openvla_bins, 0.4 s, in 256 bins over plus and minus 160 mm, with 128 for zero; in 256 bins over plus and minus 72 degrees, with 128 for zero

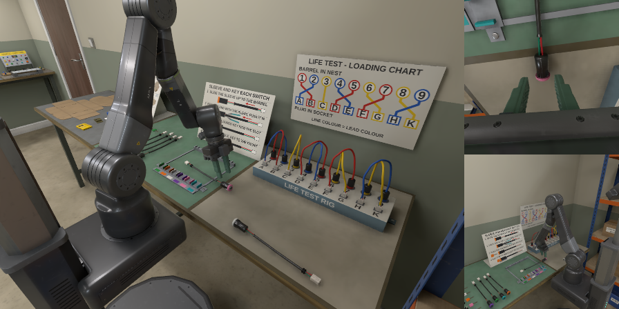R -32 69 937, 21 92 33, 68 -38 62, 36. Base. Camera 605, -2 -86 -51

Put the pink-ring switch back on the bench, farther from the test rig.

130 134 130 128 128 128 83 128 128 128
